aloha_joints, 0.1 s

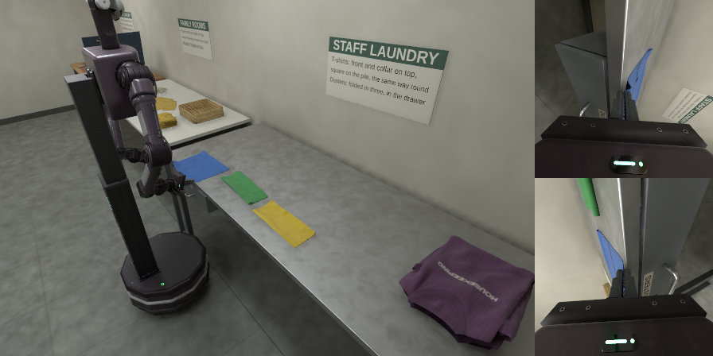R joints -8 36 -94 76 70 5 -38, 228 -130 814, 86 34 -37, -40 0 -92, 2. L joints -8 38 -95 76 70 6 -36, 223 144 815, 86 -34 -37, 40 0 92, 2. Torso joints 901. Base. Camera -225 -1499 1693, 48 69 -54, 81 -59 -4
[-0.141, 0.666, -1.651, 1.333, 1.228, 0.099, -0.634, 0.02, -0.138, 0.636, -1.637, 1.331, 1.214, 0.084, -0.662, 0.02, 0.901, 0.000, 0.000, 0.000]

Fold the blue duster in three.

[-0.109, 0.764, -1.665, 1.505, 1.150, 0.007, -0.672, 0.04, -0.106, 0.732, -1.650, 1.509, 1.138, -0.018, -0.707, 0.04, 0.901, 0.000, 0.000, 0.000]
